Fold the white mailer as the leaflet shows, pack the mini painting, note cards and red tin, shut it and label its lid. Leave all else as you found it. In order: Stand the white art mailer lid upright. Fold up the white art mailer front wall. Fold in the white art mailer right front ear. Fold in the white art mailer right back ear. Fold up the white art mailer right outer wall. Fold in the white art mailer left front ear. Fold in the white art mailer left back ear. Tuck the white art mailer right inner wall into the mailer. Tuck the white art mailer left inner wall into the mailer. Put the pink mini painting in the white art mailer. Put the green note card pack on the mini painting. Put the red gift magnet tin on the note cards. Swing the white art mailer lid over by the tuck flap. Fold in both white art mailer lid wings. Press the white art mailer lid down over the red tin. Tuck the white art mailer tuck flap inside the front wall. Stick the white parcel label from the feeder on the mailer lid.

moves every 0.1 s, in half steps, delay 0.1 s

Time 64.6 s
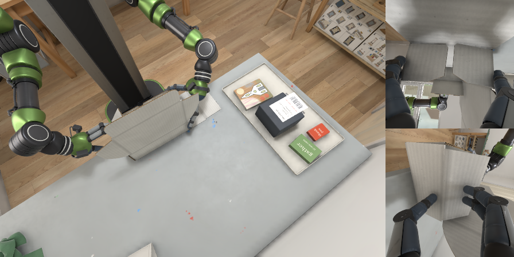C567 R424656310582541540526411538048t500467646i512533647m488531646e352606374 L476667341432563462549500413126t500589636i512415639m488408635e443607433

R501500502497502503500 Li500507503
R505502505491504516500
R508504508485506531500t500501500i500499500
R511506511480508544500
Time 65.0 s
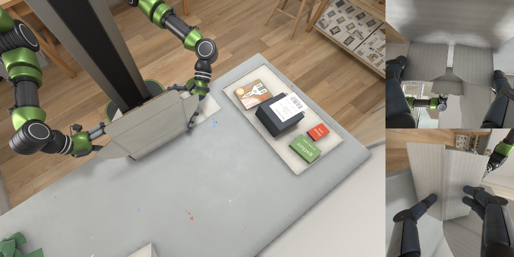C567 R424656310580545538530413540048t500467646i512533647m488531646e351606375 L476667341432563462549500413126t500589636i512417640m488411636e443607433

R513506514476510549500 Li500507503m500502501
R513508514474512551500t500504499i500496499m500497500
R511510513472512548500t500506499i500495499m500496500
R511512511472512548500
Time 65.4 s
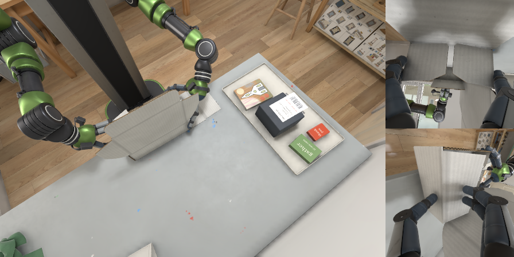C567 R426658312568568528552429547046t500468645i512532646m488530646e349606376 L476667341432563462549500413126t500589636i512417640m488411636e443607433

R511514511471510546500t500505499i500495499m500497499 Lt500498502i500501501m500499500
R511518511471510546500i500496500
R511522511470510548500
R509526511470510548500 Lt500496502i500503502m500501501
